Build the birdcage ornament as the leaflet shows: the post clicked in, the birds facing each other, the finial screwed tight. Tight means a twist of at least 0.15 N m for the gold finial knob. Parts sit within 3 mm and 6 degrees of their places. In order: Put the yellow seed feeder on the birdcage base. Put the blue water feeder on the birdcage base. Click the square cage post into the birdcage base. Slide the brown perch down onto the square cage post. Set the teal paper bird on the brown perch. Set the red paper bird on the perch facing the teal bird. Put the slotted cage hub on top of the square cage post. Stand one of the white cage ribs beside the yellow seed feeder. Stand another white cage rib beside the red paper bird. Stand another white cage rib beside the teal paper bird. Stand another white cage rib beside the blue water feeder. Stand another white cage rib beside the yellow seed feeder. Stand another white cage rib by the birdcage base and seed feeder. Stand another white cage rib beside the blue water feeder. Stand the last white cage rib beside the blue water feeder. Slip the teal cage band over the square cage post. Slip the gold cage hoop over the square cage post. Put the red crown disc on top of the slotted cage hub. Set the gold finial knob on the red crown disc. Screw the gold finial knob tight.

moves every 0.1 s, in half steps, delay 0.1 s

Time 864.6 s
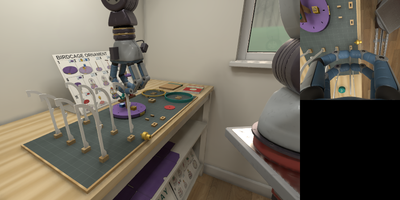C519 R487532372504600504578500438000t518493629i518507629m482508630r482492630e554409345

R509444585497578501500t500513491i500480486m500479484r500521484
R511462600499584502500t500516489i500477482m500475480r500525480
R511476606499584502500t500510493i500483488m500480486r500520486
R511494610499586502500t500506495i500489492m500485490r500515490
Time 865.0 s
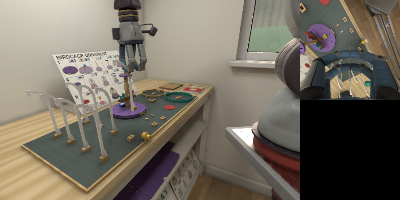C519 R488520388503600501537499407000t518495628i518505628m482507630r482493630e558409349

R512506609501586503500t500501499i500495497m500491495r500509495
R512526590501582503500t500497500i500502500m500497498r500503498
R508542568501576503500t500497501i500503501m500498499r500502499
R503554539502562501500
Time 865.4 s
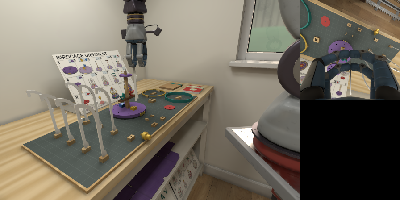C519 R491521410501600499477499403000t518493629i518505628m482507630r482493630e555412359

R501556517504546501500t500501499i500498498m500494497r500506497
R501544504502528501500t500509494i500487491m500484489r500516489
R501526503t500516488i500478482m500475480r500525480
Rt500514490i500480484
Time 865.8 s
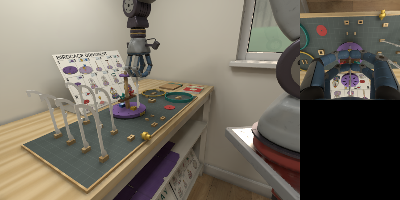C519 R491532415500600499445499417000t518493628i518505627m482507630r482493630e550415364

R500502500502500501500t500509494i500485489m500480485r500520485
Rt500504497i500491494m500485490r500515490
Rt500500499i500497498m500491495r500509495
Rt500496502i500503502m500497499r500503499
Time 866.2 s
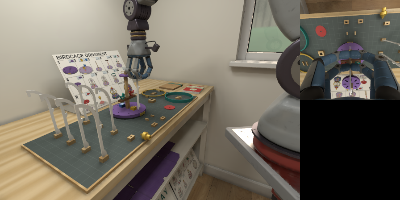C519 R491533415500600500444500417000t518494627i518505627m482507630r482493630e550415365

R501502498500496500500t500496502i500505502m500498499r500502499
R501502498500494500500i500504502
R501504498500494500500t500505497i500493496m500489493r500511493
R500506500t500513491i500481486m500479484r500521484
